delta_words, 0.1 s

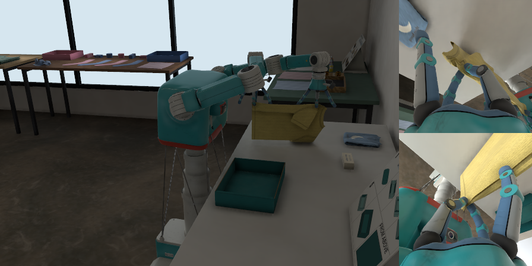R 248 570 1893, -1 100 -5, -27 -6 -96, 1, tips 0 -3 123, 76 0 122, 0 12 123, -76 0 122. L 529 570 1816, -2 100 -4, -28 -4 -96, 1, tips 0 5 124, 81 0 120, 0 -10 123, -84 0 118. Base. Camera 781, -1 35 94, 100 4 0

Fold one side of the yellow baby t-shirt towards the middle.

R right 1 up 22 near 3 tipnear 1 ccw 1 close 1t500523483i500500500m500469477r500500500 L right 2 up 21 away 2 tipnear 1 ccw 1 close 1t500477484i504500497m500532475r499500500 B500500500
